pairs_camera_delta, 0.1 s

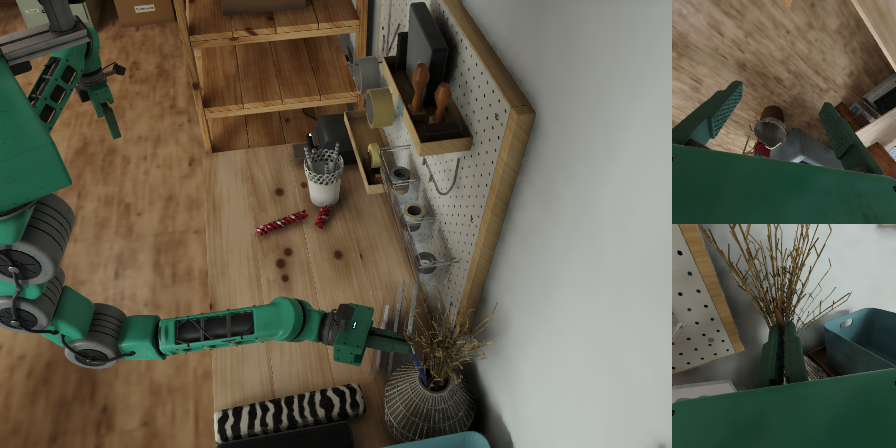R 143 226 1090, 96 17 -20, -26 60 -76, 5. L -620 -274 1605, 0 68 74, 58 60 -55, 104. Base. Camera 1248, 0 -68 -74

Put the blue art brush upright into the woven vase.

R: position x=+13 y=+28 z=+17 rotation rx=+0.5 ry=-0.8 rz=+1.4 grip=-5 | L: position x=+0 y=+0 z=+0
